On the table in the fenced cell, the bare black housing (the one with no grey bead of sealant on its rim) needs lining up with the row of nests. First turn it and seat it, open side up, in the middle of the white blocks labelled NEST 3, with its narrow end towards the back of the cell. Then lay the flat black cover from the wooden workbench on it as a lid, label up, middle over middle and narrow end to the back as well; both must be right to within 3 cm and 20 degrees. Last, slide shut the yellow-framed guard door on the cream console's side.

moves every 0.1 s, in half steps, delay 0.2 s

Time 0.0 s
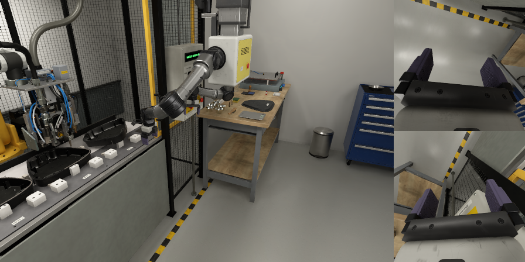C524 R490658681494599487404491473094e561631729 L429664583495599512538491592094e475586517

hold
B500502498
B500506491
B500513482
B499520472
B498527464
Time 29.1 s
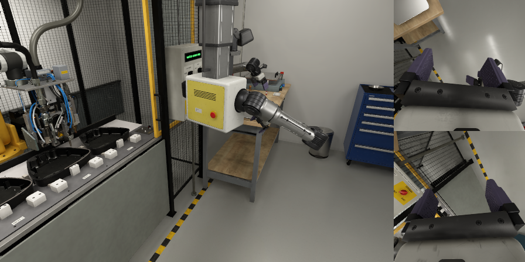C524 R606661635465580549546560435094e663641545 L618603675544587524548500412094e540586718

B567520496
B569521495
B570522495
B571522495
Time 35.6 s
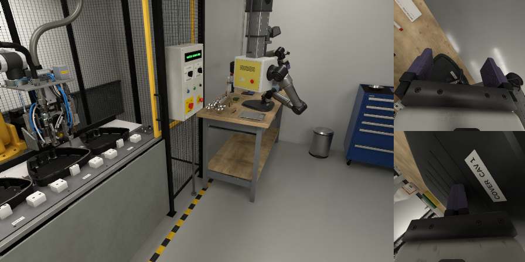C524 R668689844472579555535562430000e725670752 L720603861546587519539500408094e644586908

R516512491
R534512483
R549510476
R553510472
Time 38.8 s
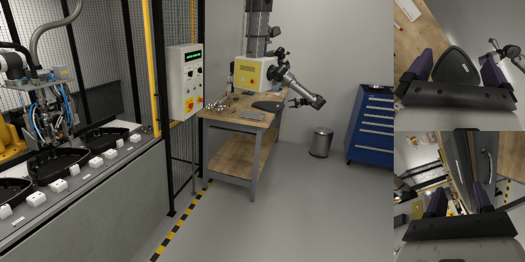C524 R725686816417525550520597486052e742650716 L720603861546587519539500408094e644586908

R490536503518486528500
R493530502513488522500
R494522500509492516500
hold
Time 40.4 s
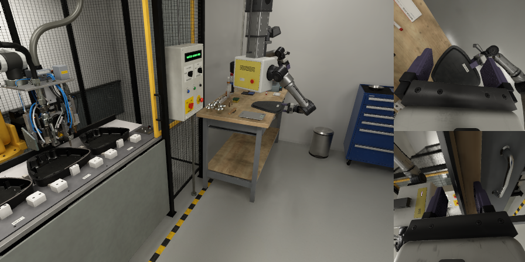C524 R708693824409501542500600500052e733664729 L720603861546587519539500408094e644586908

hold
R503500499502500501460
R500500500502500501460
R500500500500500500460
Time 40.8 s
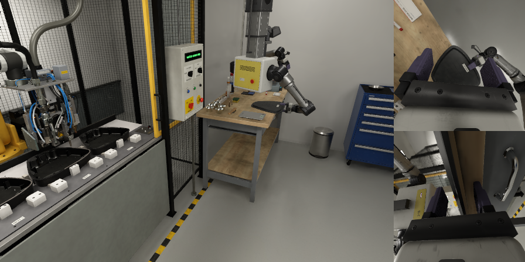C524 R708693824409500542500600500052e732664729 L720603861546587519539500408094e644586908

R500500500500500500460
R500500500500500500461
R500500500
hold
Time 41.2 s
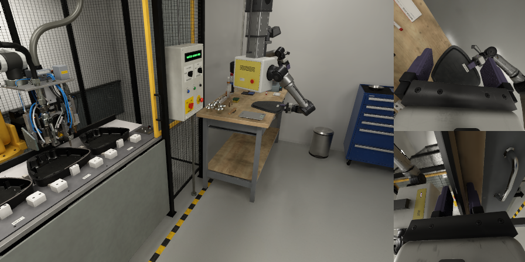C524 R707693824409500542500600500017e732665730 L720603861546587519539500408094e644586908

hold
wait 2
R500478500
R500456500
R502432501
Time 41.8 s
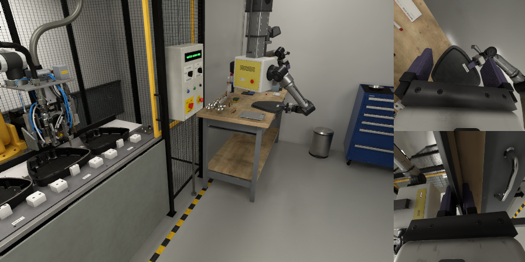C524 R707693824409500542500600500016e733664729 L720603861546587519539500408094e644586908

R503420499
R500414500
R500418500
R500432500
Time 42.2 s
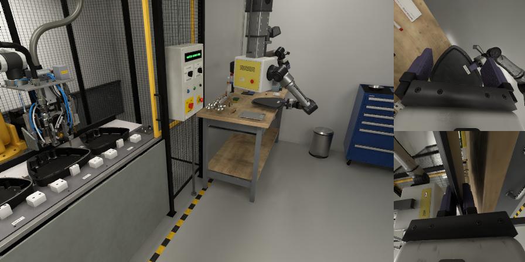C524 R708678824409501542501600500016e737659725 L720603861546587519539500408094e644586908

R502452501
R500474500
hold
hold
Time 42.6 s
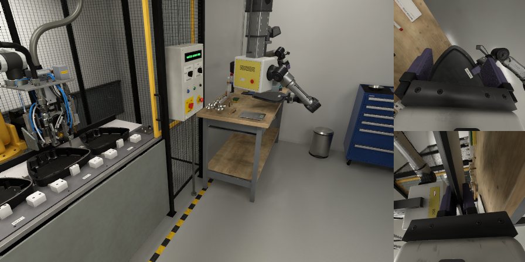C524 R708665824409501542501600500016e740655724 L720603861546587519539500408094e644586908

hold
B499500500
B496499500
B492496501
B488494501
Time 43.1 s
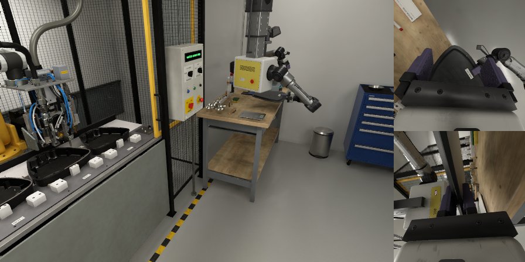C524 R707665824409501542501600500016e739655723 L720603860546587519539500408094e644586907

R501500496501500503500 B484494501
B479492501
B475490502
B471488502
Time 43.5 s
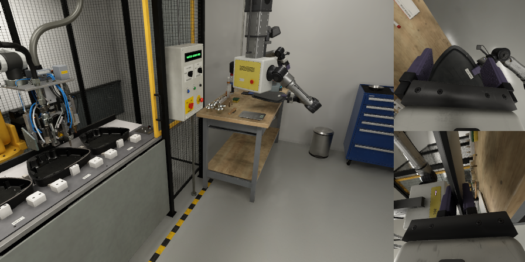C524 R705665818409501542501600500016e736655717 L717603855546587519539500408094e640586901

B468487502
B464486502
B460484503
B457482503
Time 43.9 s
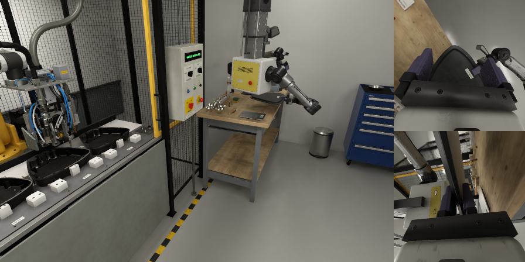C524 R699665806409501541501600500016e730655705 L711603843546587520540500408094e633586888

B453481503
B450481503
B447480504
B444478504
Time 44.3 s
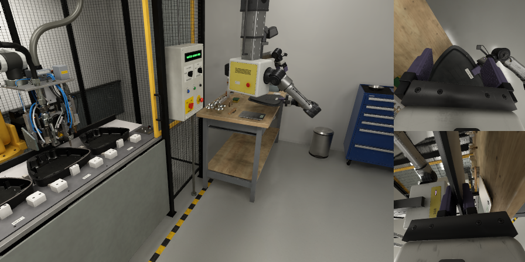C524 R690665789409501541501600500016e722655687 L702603826546587520540500409094e623586869

B441477504
B439477504
B437476505
B435475505
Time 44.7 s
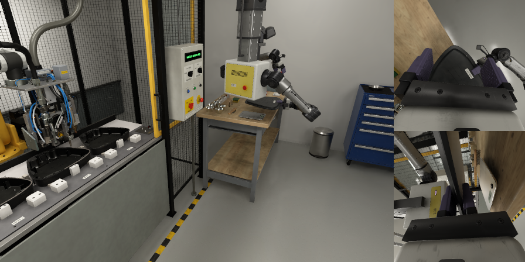C524 R678665766408501540501600500016e711655664 L689603803546587520541500409094e610586845

B433476504
B431476504
B430474505
R500498500 B429474505
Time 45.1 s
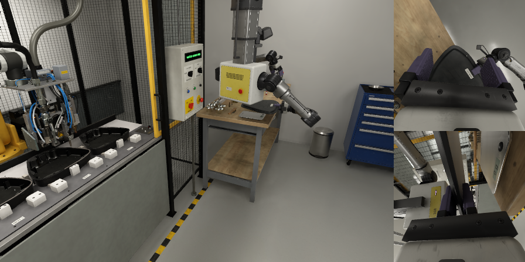C524 R662665737408501538501600500016e698655638 L673603774545587521543500410094e595586818

B428475505
B427475505
B427475505
B427475505
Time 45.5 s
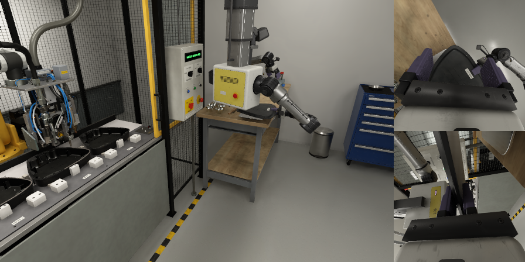C524 R649665712407501537501600500016e685655611 L659603750545587522544500410094e579586789

B427475505
B428476505
B428476505
B429477505
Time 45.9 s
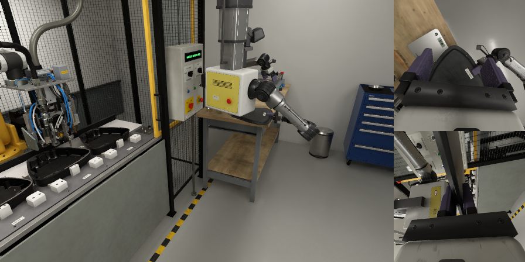C524 R634665684407501536501600500016e672655583 L644603722545587522545500411094e563586760

B430478504
B432478504
B434479504
B436480505
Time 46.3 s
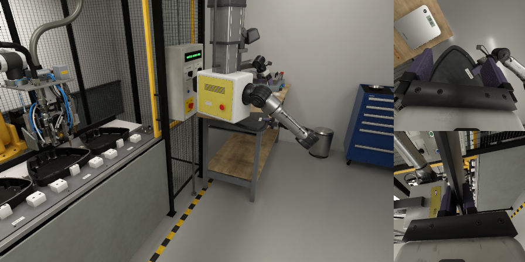C524 R619665656406501534501600500016e659655556 L629603694544587523547500412094e547586731

B438481504
B440482504
B443483504
B446484504
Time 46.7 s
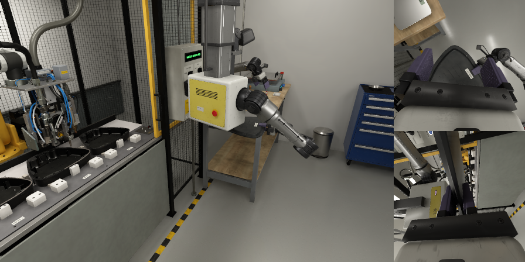C524 R605665629406501533501600500016e647655533 L614603667544587524548500412094e533586706

B449485503
B453486503
B456487503
B459489503
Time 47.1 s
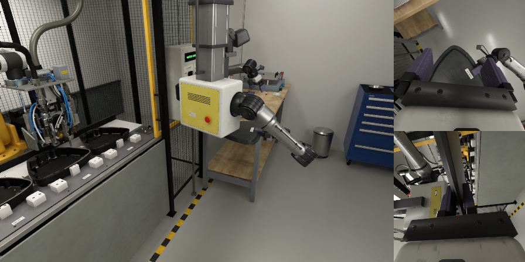C524 R596665611405501532501600500016e638655513 L604603649544587524549500413094e522586686

B463490502
B467491502
B471492502
B475493502
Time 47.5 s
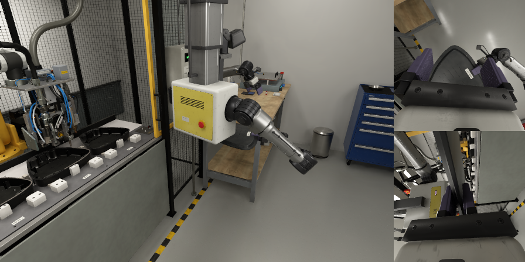C524 R587665596405501531501600500016e630655499 L596603634543587524549500413094e514586671

B479494502
B483495501
B488497501
B493498500
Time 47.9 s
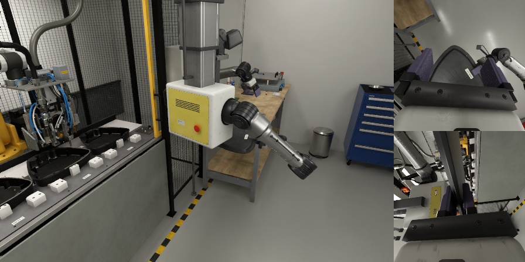C524 R583665587405501531501600500016e627655491 L591603625543587525550500413094e509586662

hold
B499500503
B499500508
B498499514
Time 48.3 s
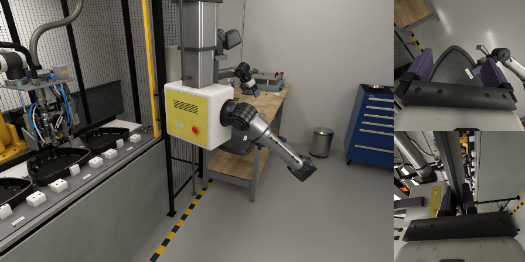C524 R582665585405501531501600500016e626655490 L590603623543587525550500413094e508586660

B498499520
B497500526
B496500531
B495499537
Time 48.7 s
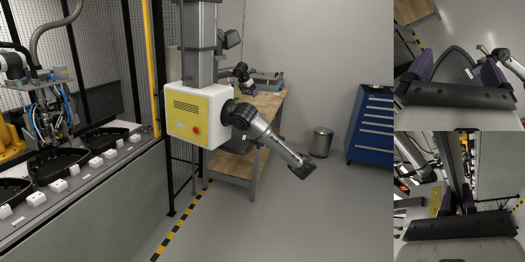C524 R578665588403501525501600500016e627655496 L584603627542587527555500416094e500586659

B494498543
B494499548
B493499553
B492499558
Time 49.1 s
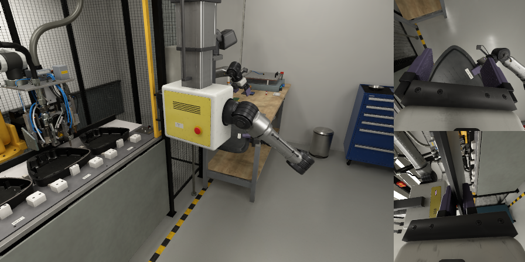C524 R570665595401501513501600500016e630655509 L570603634538587532565500424094e483586656

B491500562
B490500566
B489500570
B488501573
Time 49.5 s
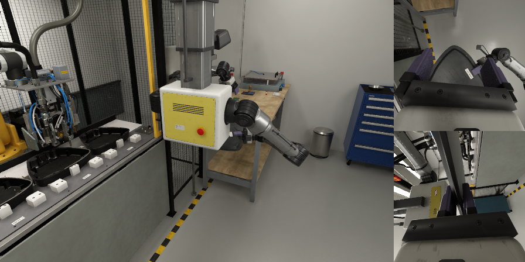C524 R557665602400501497501600500016e630655529 L552603640533587538576500435094e459586647

B487502576
B487503579
B486504583
B486505585
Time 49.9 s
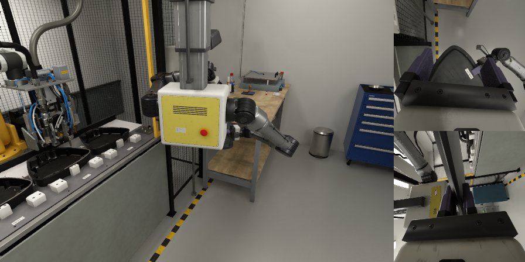C524 R533665608404501473501600500016e623655553 L519603644522587545590500456094e430586630

B486506585
B486507586
B486508587
B486509588
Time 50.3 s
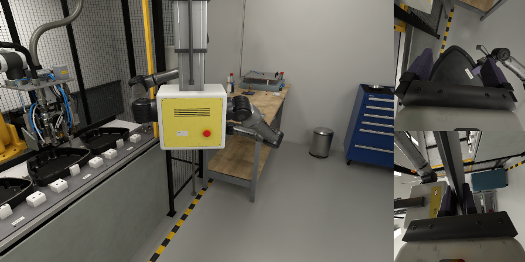C524 R510665608412501452500600501016e608655577 L488603640512587548597500476094e402586603

B487509588
B488510587
B489511586
B490511584
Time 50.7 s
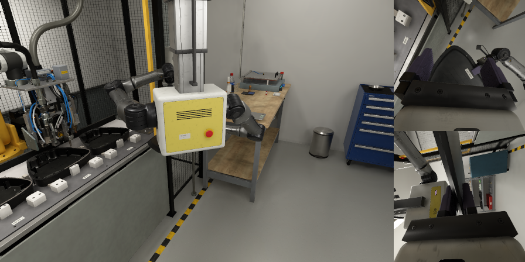C524 R480665601430501429500600501016e584655598 L449603626498587550600500506094e379586570

B491511582
R502498501499500502500 B492512580
B494511578
B495510575
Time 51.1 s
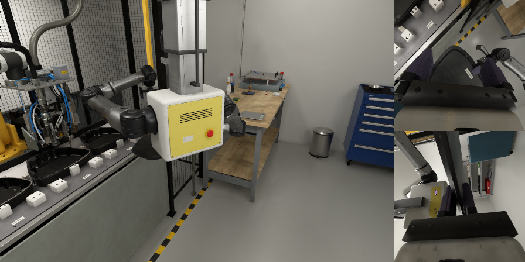C524 R457665591447501415500600501016e557655612 L422603608487587548596500527094e364586534

B495510571
B496510567
R501500498 B497509564
B498508560
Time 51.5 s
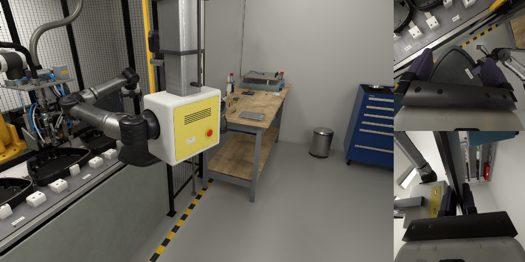C524 R434665576469501405500600501016e530655619 L396603584476587544587500549094e358586503

B499507554
B499507549
R502498501496500499500 B499506545
B499505539
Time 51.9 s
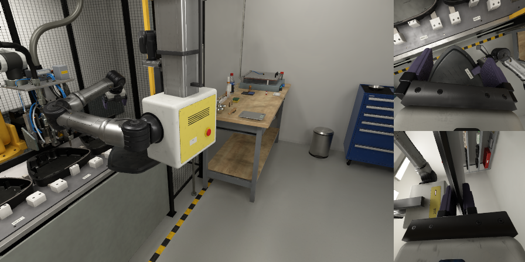C524 R421665563485501401499600501016e508655622 L382603565469587539578500563094e358586478

B500504533
B500503528
B500502522
R500498500 B500502516
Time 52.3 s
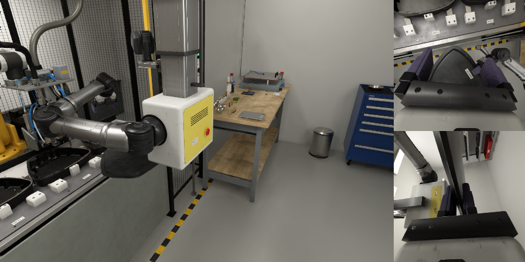C524 R414665555495500400500600500016e494656621 L375603553465587536571500570094e359586463

B500501510
hold
hold
hold
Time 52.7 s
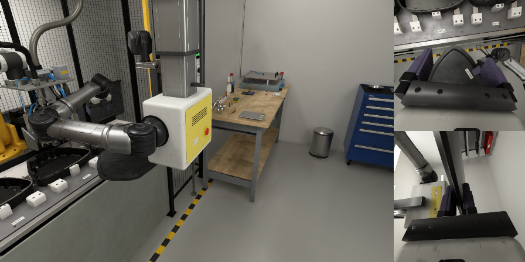C524 R411665551499500400500600500016e489656621 L372603548464587534568500573094e360586459

hold
hold
R496498511498510499500 L494512476500496500500
R493496525498520499500 L486526450501492503500
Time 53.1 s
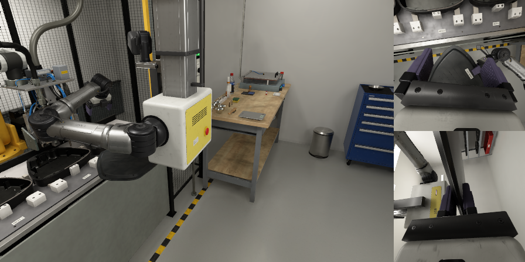C524 R411665551499500400500600500016e489656621 L372603548464587534568500573094e360586459

R491496537497530501500 L479542424501488503500
R489494543497534501500 L475548410501484503500
R489494547497536501500 L474550403501482503500
R488494549497538501500 L474550403501484503500
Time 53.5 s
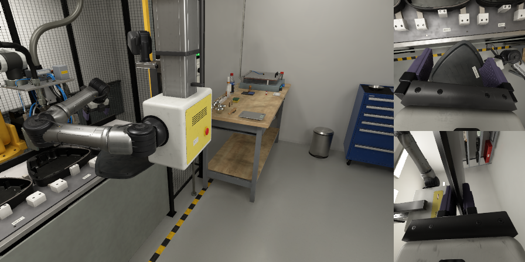C524 R409665557482500402500600500016e497654624 L369610536460586532563500577094e359592445

R488496549497538501500 L476552404499484502500
R488494549497536501500 L474552403499484502500
R488494551497536501500 L474552403501484503500
R488494551497536501500 L474552403501482503500e531522392
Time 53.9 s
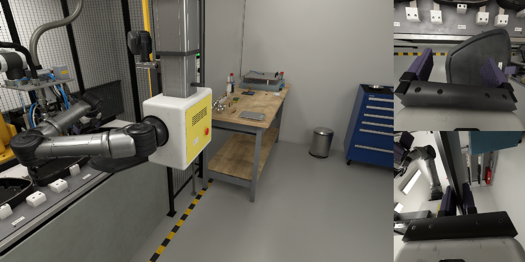C524 R406664569452500412500600500016e508651625 L363622513454585527552501585094e361599423

R488494549497538501500 L476550404501482503500
R488494549497538501500 L476550404501484503500
R490494552497536501500 L479552401499484502500
R490494552497536501500 L481550401499482502500
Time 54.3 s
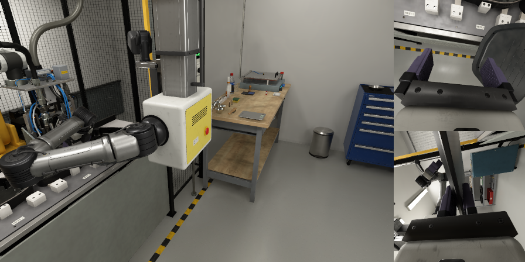C524 R404663580429499430500600500016e517650624 L357633492449583523541500591094e369604401

R490494552497536501500 L485550401501482503500
R490494552499536502500 L490550400502482501500
R490494552499538502500 L495550398500482500500
R491494552499538502500 L500548400500482500500
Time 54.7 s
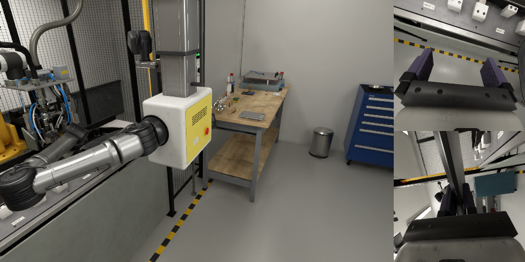C524 R402662591412500452500600499016e523651622 L354644471446583516529500596094e383606381

R491494552499536502500 L505548400500482500500
R492494550499536504500 L509548399500480500500
R491492552499536504500 L514548399500480500500
R493494555499538502500 L516546397501480498500
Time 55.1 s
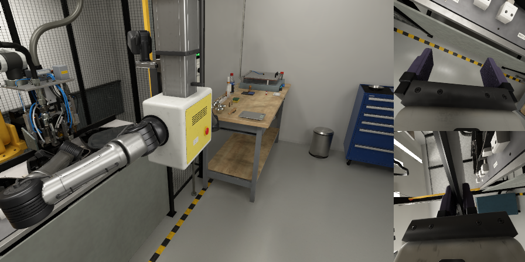C524 R400661602402500479500600499016e527654618 L355654449444583509515500599094e399602366

R490496556499538502500 L520546399499480497500
R481498557499536502500 L521546401499480497500e566466465
R464504563499536502500 L522546399499480497500e565470468
R449514569500536500500 L520544405501482498500
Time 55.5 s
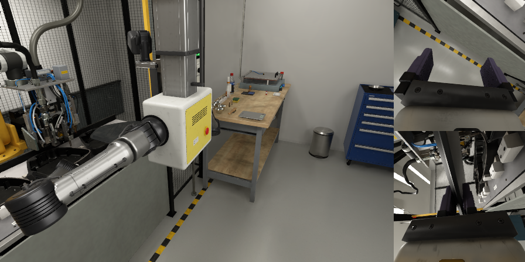C524 R399660613400500504500600499016e526659614 L359663430445583502503500600094e414595357

R432522569498530499500 L516534423500486500500
R418530566499524497500 L512526445498490499500
R409534562499520497500 L506512472500494500500
R407536557499516497500 L499504491
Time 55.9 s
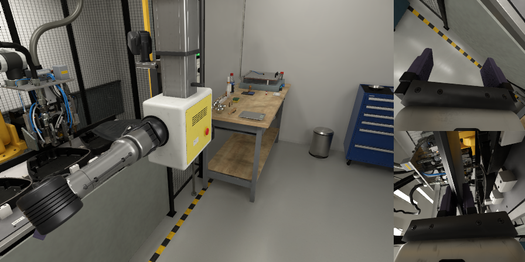C524 R387665627404502528501600498016e510666611 L363671412445584495491500600094e424590354

R407536551499512496500
R407534551499510496500
R407526549499508497500
R409520545499504497500
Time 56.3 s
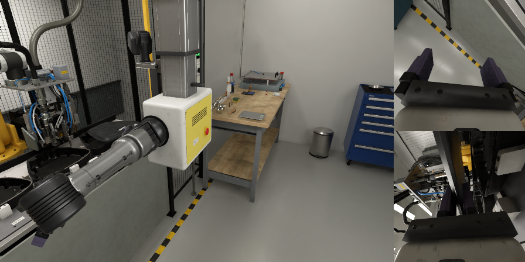C524 R365673641409507540506600496016e488668608 L363672409445584494489500599094e424589354

R415514541499502497500
R423510536499500497500
R447504521498500495500
R473500509495500490500
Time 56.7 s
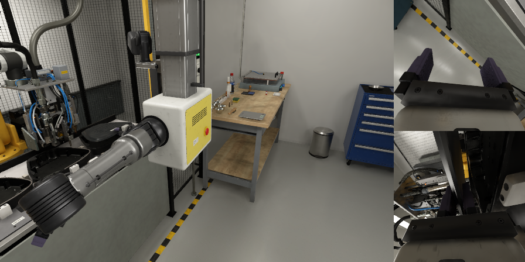C524 R347677650410510542509599494016e466664605 L363672409445584494489500599094e424589354

R493498506495500490500
R499496504498498493540
R498498499501498496540
R498498499502500501540
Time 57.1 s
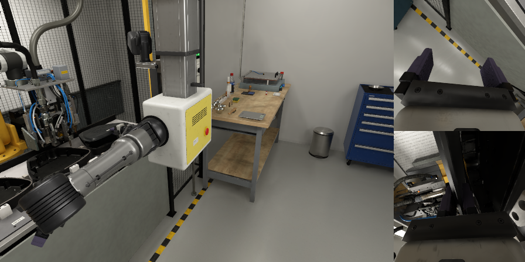C524 R344678652411519542516598491016e463656611 L363672410446584494489500599094e424589354

R500500500499500502540
R502500501500500500540
R502498501500500500540
R500500500500500500536
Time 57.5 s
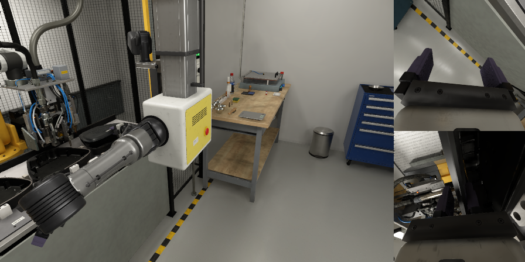C524 R344678651411519542517598491035e463656611 L363672409445584494489500599094e424589354

hold
hold
hold
hold
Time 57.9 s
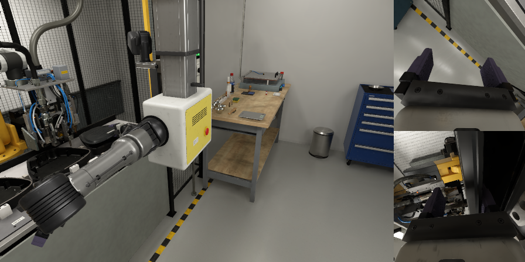C524 R344678652411519542517598491075e463656611 L363672409445584494489500599094e424589354

R498502499496500492500
R496506501493500485500
R494506504489500477500
R494510504487500472500
